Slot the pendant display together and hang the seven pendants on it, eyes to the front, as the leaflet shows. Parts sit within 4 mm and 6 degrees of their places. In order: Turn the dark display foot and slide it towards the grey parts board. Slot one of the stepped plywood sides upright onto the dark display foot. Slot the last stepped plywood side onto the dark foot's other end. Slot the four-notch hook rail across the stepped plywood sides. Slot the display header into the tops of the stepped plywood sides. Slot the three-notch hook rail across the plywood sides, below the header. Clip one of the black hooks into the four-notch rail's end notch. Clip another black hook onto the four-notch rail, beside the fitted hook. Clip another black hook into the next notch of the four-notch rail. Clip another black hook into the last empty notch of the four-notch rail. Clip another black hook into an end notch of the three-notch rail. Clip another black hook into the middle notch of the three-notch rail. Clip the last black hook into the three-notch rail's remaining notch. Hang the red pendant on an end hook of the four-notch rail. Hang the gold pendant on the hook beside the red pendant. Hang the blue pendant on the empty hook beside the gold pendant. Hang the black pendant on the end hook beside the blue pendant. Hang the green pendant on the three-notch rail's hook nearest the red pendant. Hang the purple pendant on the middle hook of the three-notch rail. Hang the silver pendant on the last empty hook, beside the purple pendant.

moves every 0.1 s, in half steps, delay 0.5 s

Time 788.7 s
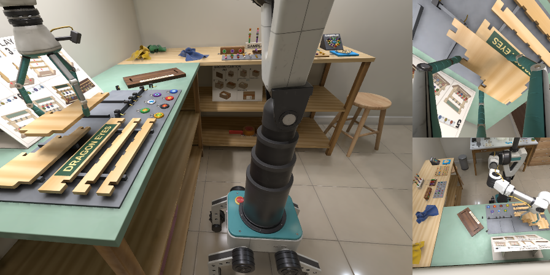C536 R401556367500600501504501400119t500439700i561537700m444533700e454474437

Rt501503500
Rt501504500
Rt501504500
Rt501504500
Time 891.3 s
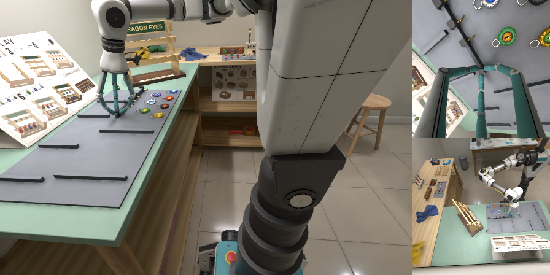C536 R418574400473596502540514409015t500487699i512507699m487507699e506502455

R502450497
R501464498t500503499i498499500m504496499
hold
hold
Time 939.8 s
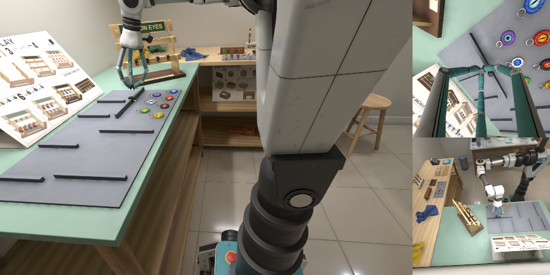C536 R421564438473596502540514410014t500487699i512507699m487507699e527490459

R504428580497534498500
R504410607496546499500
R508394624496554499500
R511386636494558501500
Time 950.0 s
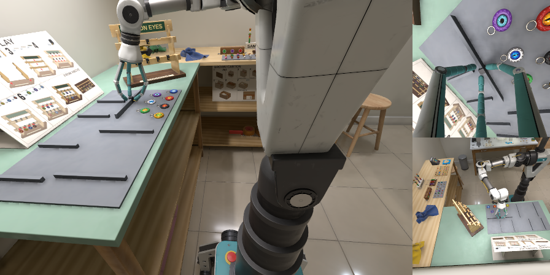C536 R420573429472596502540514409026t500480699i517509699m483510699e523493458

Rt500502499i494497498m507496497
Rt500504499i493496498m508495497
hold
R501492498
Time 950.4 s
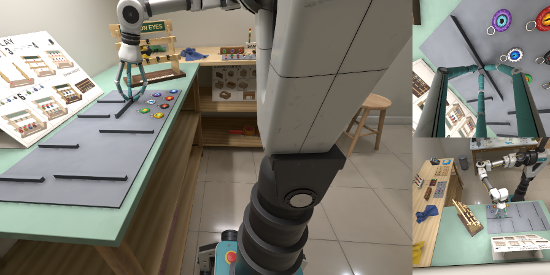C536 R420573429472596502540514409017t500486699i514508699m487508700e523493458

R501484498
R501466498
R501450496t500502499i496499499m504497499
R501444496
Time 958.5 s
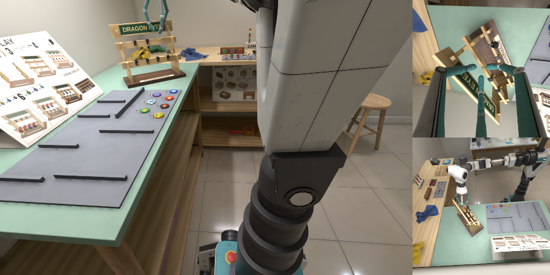C536 R440524515480596519447506415028t500480699i518510699m482510700e526486458

hold
hold
hold
hold
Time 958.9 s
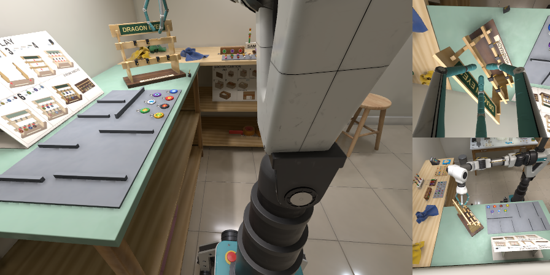C536 R440524515480596519447506415028t500480699i518510699m482510700e526486458

hold
hold
hold
hold
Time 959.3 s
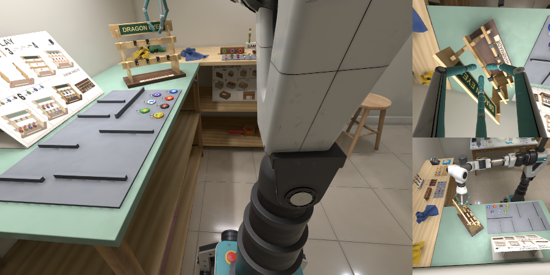C536 R440524515480596519447506415028t500480699i518510699m482510700e526486458

hold
hold
hold
hold
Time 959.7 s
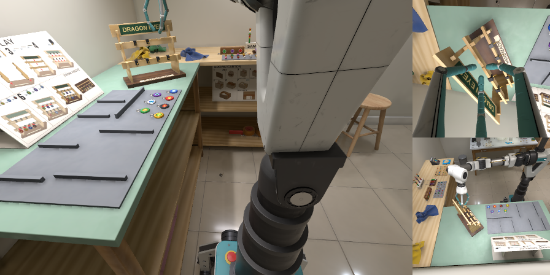C536 R440524515480596519447506415028t500480699i518510699m482510700e526486458

hold
hold
hold
hold
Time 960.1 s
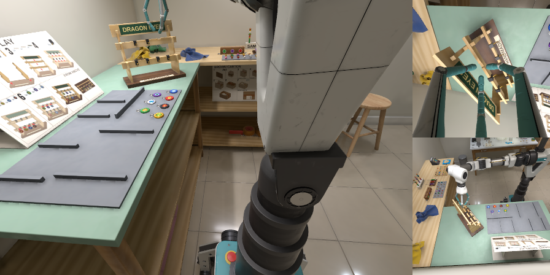C536 R440524515480596519447506415028t500480699i518510699m482510700e526486458

R509500477493502503500
R518508456487506505500
R535526427476510508500
R552544402467516509500e593498495
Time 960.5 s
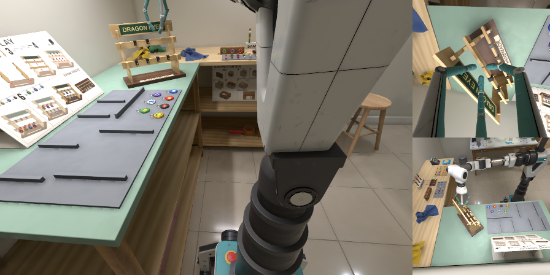C536 R440524515480596519447506415028t500480699i518510699m482510700e526486458

R577558380466522508500e626492486
R595566364466530504500e638488478
R612562354474536492500e633482472
R617554350481540482500e616480468
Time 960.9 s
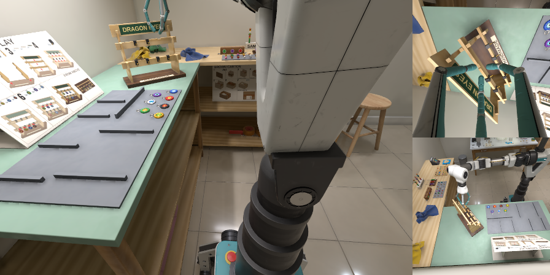C536 R441525510479597514445500416028t500480699i518510699m482510700e531485458

R607544360489538470500e577480475
R591534378494534467500e545486484
R566522407497526469500e516490494
R546514437498520474500e500494500
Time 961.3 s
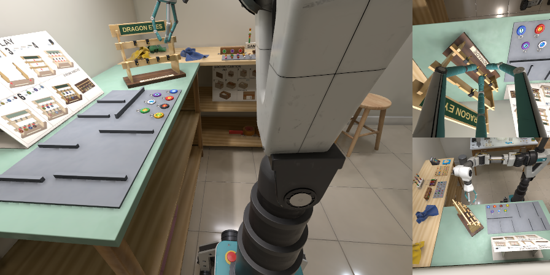C536 R454535490478597502434486426028t500480699i518510699m482510700e551484456

R528506463e494494501
hold
hold
hold
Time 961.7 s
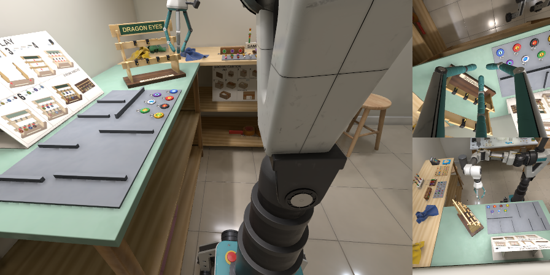C536 R470541471493600500420494441028t500480699i518510699m482510700e562481452

hold
hold
hold
hold
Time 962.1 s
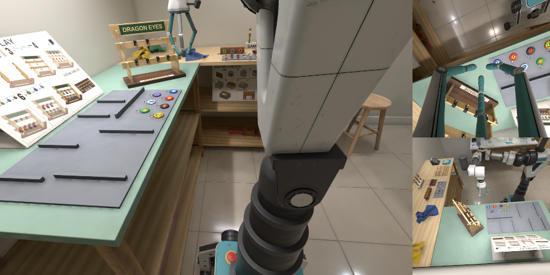C536 R474542466500600500417500445028t500480699i518510699m482510700e562480452

hold
R502498497501492498500
R502498497504484498500
R502500497508470496500
R502500497509458494500
R504502498510444492500
R504502498511432491500
R504502498512422489500e496502502
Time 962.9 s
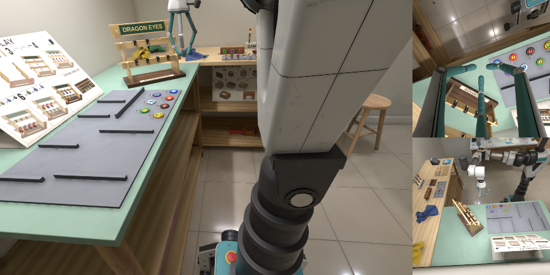C536 R474543467500600500418500443028t500480699i518510699m482510700e561480453

R504502498512414489500
R504502498511412488500
R504502498511410488500
R505502496508410488500
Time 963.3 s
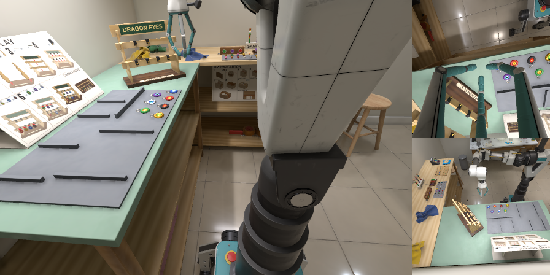C536 R474543467503600505433506426028t500480699i518510699m482510700e560479453

R507500497506410487500e512502496
R507500497502410487500
R507498497499410487500
R507498497496410488500
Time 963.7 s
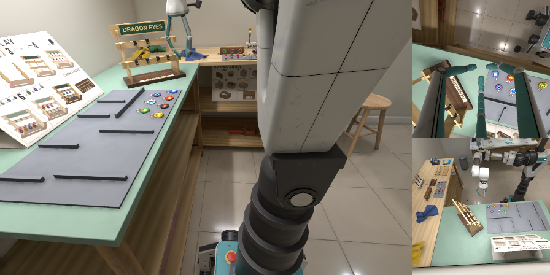C536 R475544467505599513472514405028t500480699i518510699m482510700e560479453

R508496496495408489500
R509494497492408490500
R509494497492408490500e517500492
R509492497490410490500e513504495
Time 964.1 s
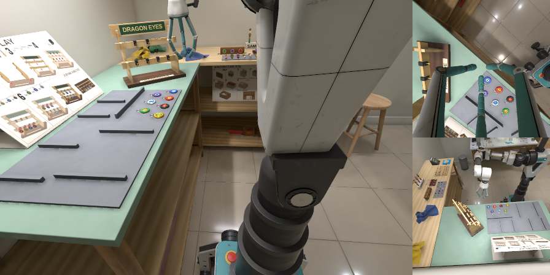C536 R475544468504598518521517404028t500480699i518510699m482510700e562479452

R509492497487412491500e512508496
R511490498483414493500
R512490496482420495500
R512490496483430496500
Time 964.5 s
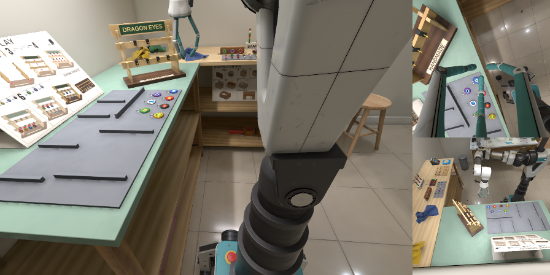C536 R476544468501599516564512424028t500480699i518510699m482510700e564478451

R509492497485440497500
R507492497489456498500
R505494496491468499500
R502496497496482499500
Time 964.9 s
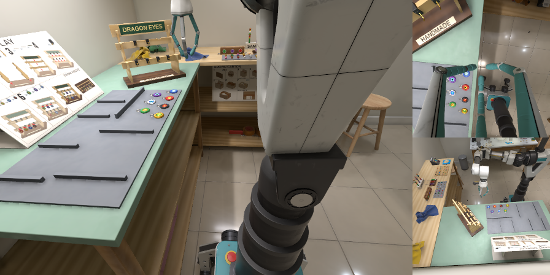C536 R477543467500600509592504462028t500480699i518510699m482510700e566479451

R502496497
hold
hold
hold
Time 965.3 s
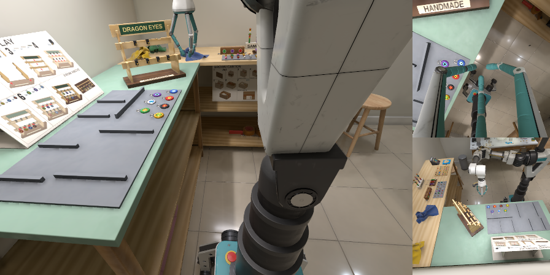C536 R478543466500600501600500491028t500480699i518510699m482510700e566479451

hold
hold
hold
hold
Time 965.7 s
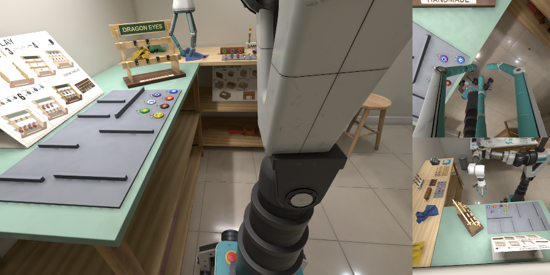C536 R479542466500600500600500497028t500480699i518510699m482510700e566479451

B499499499
B496496497
B491490495
B486484492
B482478488
B478473485
B473468482
B469464480
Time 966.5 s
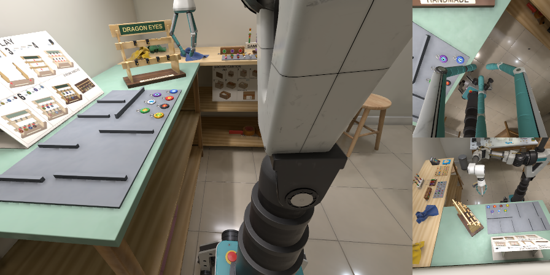C536 R480542467500600500600500497028t500480699i518510699m482510700e569479452

B466461477
B463457475
B459454473
B456450472
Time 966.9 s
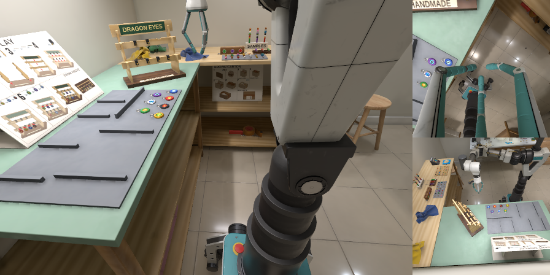C536 R495542478500600500600500493028t500480699i518510699m482510700e585479460

B455448471
B453446469
B452445468
B451445468
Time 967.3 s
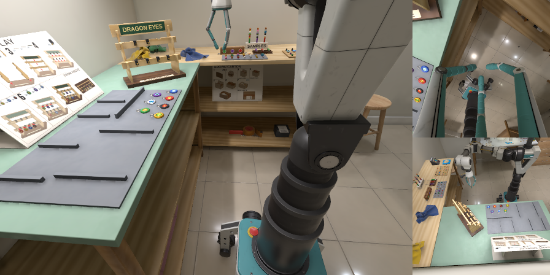C536 R524542496500600500599500486028t500480699i518510699m482510700e613479473

B451445468
B451445468
B452445469
B453446469
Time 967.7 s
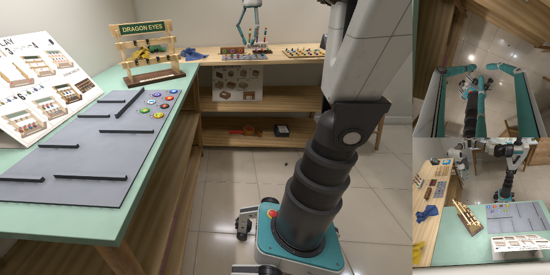C536 R562543517500600500597500477028t500480699i518510699m482510700e650479486

B455448470
B457451472
B460454474
B463457476
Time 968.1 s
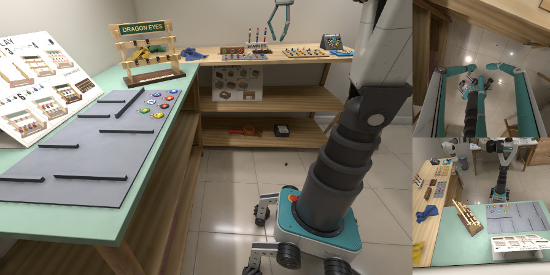C536 R605542535500600500595500468028t500480699i518510699m482510700e689479495

B466461477
B470465480
B474470483
B478475485
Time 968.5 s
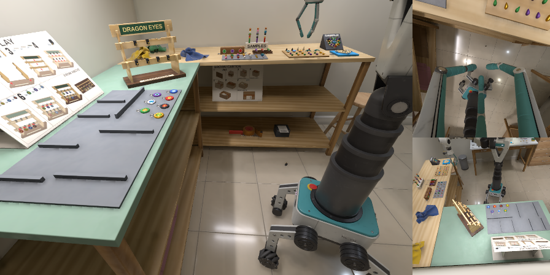C536 R645543548500600500592500460028t500480699i518510699m482510700e724479501

B482480488
B487485491
B492490495
hold
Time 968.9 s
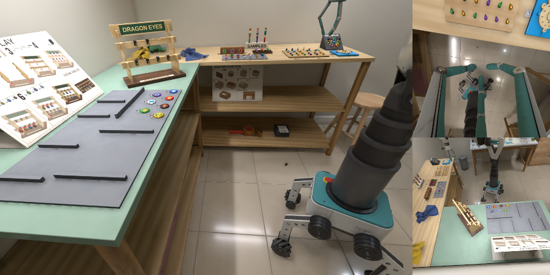C536 R675542555500600500589500454028t500480699i518510699m482510700e750479503

hold
hold
hold
hold
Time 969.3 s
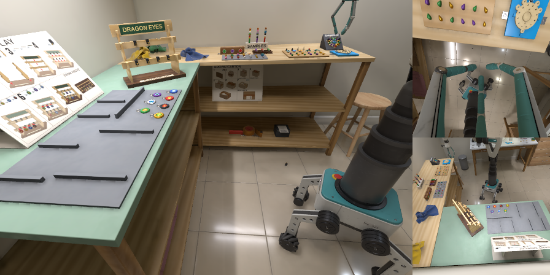C536 R691542557500600500587500451028t500480699i518510699m482510700e761479503

hold
R495514494500506500500
R489532485499514502500
R476562474498526503500
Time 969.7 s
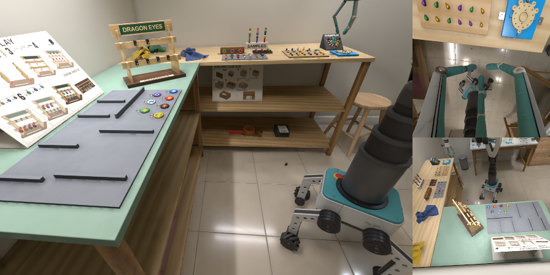C536 R691542557500600500587500451028t500480699i518510699m482510700e762479503

R468588466496538502500
R456618455495550504500
R446640448494560505500e484514520
R440656442494566505500e479518527
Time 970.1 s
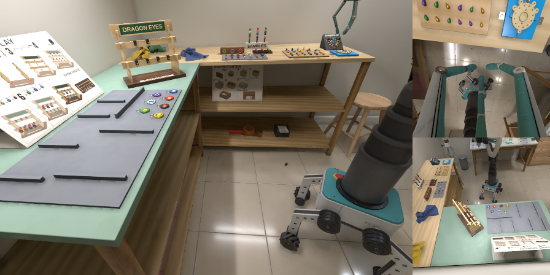C536 R691543557500600500587500450028t500480699i518510699m482510700e761479503

R438662438494568505500e471522536
R436664437492568504500e460526545
R436664437492568504500
R436664437492570504500
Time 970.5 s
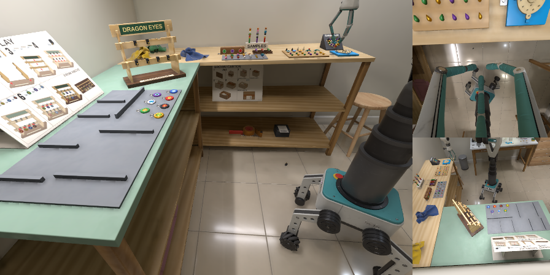C536 R685558552499600498575499434028t500480699i518510699m482510700e760479505

R436664437492570504500
R435664436491570503500
R434666438492570502500
R432666439490568500500
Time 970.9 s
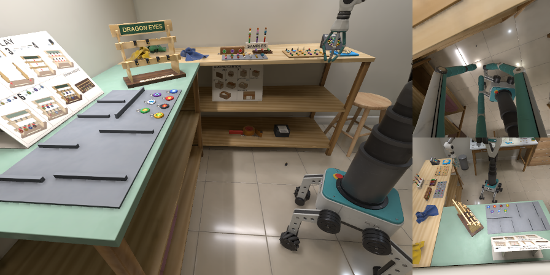C536 R675583543495600495547498412028t500480699i518510699m482510700e754483512

R432666439491568499500
R434664441491568499500e379588550
R433666442489570498500e373594541
R432666447491570496500
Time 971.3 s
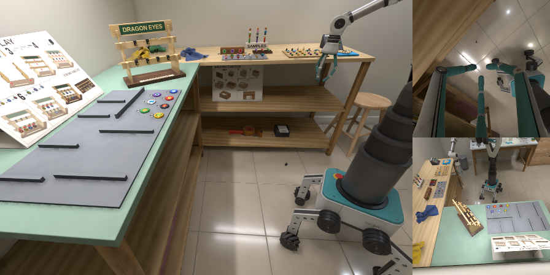C536 R665609534491599493511494401028t500480699i518510699m482510700e742490522

R431666448491570496500
R432664451493570495500
R435658453495568494500
R442640458496560495500
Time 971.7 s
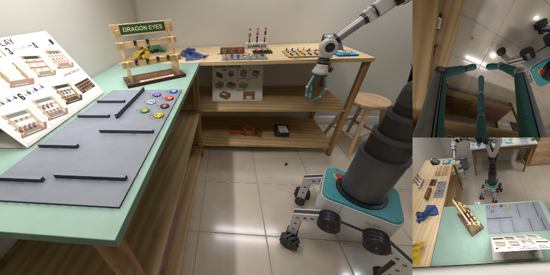C536 R654636525489599491475488404028t500480699i518510699m482510700e723503530

R450618463499552494500
R463588470499538497500
R474560478501528498500
R485534487
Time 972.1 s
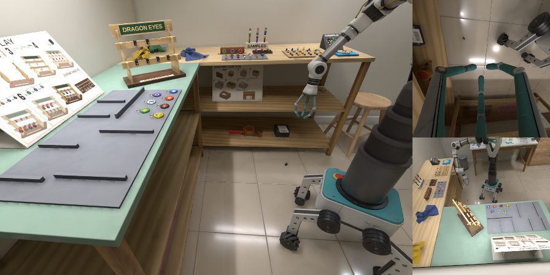C536 R643662518488599490441485420028t500480699i518510699m482510700e703521532

hold
hold
hold
hold
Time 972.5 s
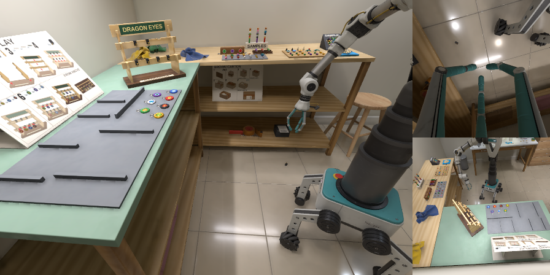C536 R636680512489599491422486439028t500480699i518510699m482510700e692534527

hold
hold
hold
hold
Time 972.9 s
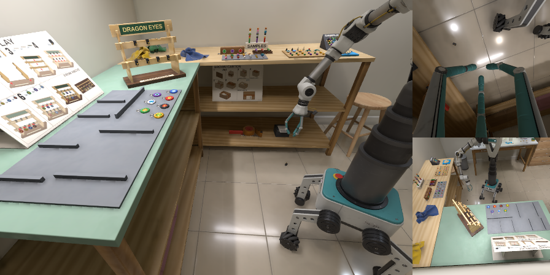C536 R634684512488599492419486443028t500480699i518510699m482510700e690536526

R501500498
R502506497e501512498
R502516497e507526497
R503528495e513540499
R503540495498500499500e516554498
R502550497e516566498
R502560497e512574496
R503566495e511576495
